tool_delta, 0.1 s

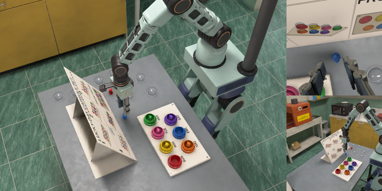R -93 1273 949, 1 100 0, -54 1 84, 40. Base. Camera 2160, 0 78 62, 100 0 0

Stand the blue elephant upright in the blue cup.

R499504517 B500500500
